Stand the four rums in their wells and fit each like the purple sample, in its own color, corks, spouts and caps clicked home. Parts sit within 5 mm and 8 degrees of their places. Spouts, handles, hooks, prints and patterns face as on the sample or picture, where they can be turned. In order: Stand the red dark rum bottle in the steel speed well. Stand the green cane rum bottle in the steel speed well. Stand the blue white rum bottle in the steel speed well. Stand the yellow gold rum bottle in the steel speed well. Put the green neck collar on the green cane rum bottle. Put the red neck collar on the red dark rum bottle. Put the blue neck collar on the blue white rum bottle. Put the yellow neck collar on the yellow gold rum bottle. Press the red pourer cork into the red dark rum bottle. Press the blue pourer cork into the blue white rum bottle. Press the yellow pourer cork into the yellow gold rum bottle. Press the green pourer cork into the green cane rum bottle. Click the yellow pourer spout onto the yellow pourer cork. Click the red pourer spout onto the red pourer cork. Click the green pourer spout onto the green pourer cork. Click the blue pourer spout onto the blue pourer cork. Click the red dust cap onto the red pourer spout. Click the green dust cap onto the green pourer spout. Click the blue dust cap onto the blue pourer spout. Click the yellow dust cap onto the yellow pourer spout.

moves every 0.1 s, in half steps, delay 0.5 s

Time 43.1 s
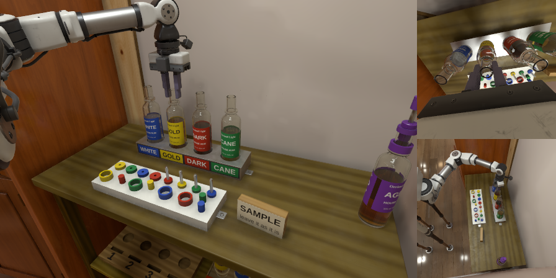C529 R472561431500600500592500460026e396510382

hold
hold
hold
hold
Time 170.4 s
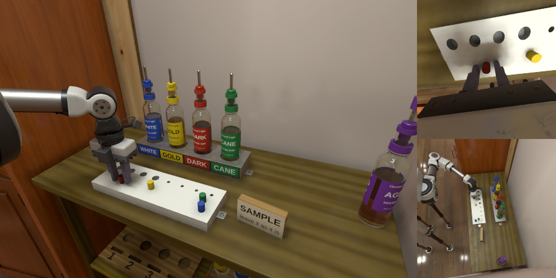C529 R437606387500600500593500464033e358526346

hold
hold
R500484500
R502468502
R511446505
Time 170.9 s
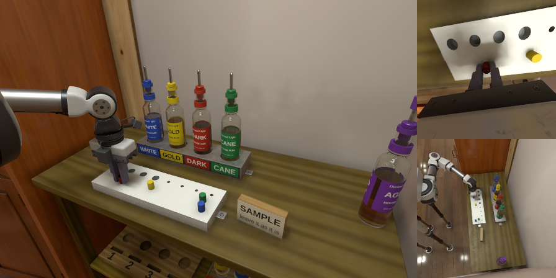C529 R437606387500600500593500464016e358526346

R525432513
R542422523e524468539
R557416532e536472554
R564414537e545468561
R566416538e550462560
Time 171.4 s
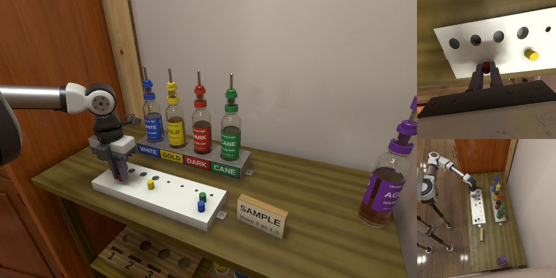C529 R437602387500600500593500464016e358524346

R568416538e556460559
R568416538e560456555
R566416536
R566414536
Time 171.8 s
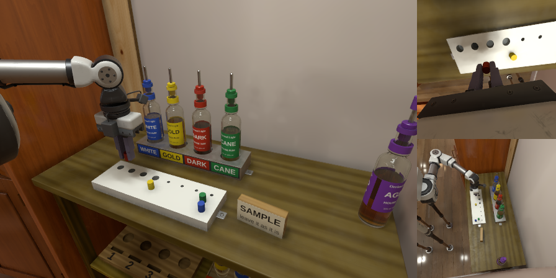C529 R445586391500600500593500464016e363518354

R566414536
R564414537
R564416537
R566420538500500498500
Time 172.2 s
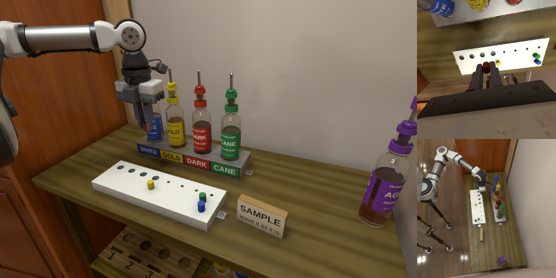C529 R459569399500600500593500464016e374509366

R568432540
R566446542
R556466538
R543482531
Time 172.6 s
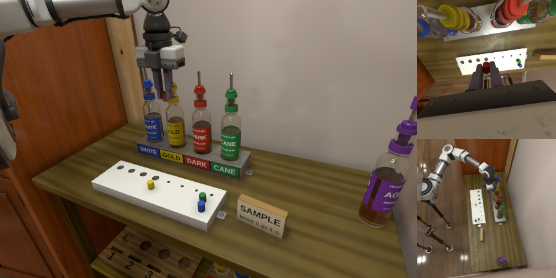C529 R473551407499600500593501464016e388500375

R528494519
R515498510
R506500505
hold
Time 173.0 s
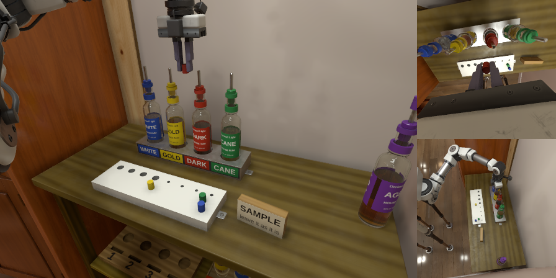C529 R487536415500600499593500464016e404493381

hold
hold
hold
hold
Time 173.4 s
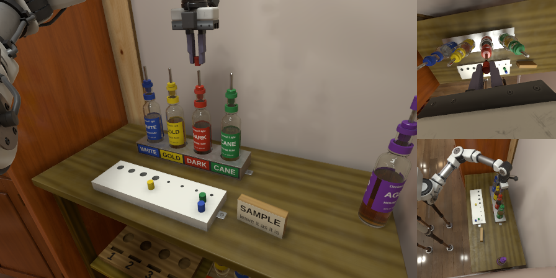C529 R493534420500600500593500464016e412492383

hold
R500508500
R500514502
R500520502
R500520500
R500522500
R500522500
R500524500
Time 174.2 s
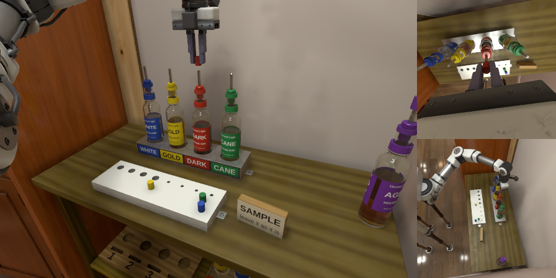C529 R493534420500600500593500464016e412492383

R500526500
R500528500
R500534500
R500536502
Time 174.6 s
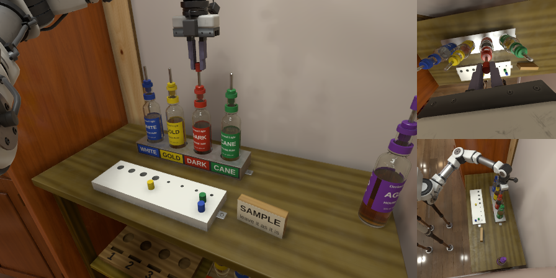C529 R493538420500600500593500464016e411494384

R500534502
R500522502
R500508502
R500500502
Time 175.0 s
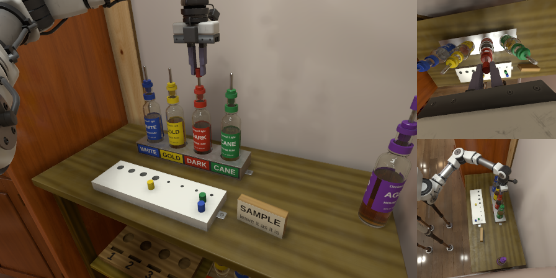C529 R493541420500600501593500464016e411496384

R500494502
R500490500
hold
hold
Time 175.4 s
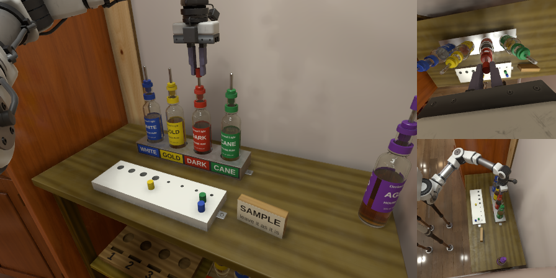C529 R493541420500600501593500464016e411496384

hold
hold
R500500500
R500506500500500500517
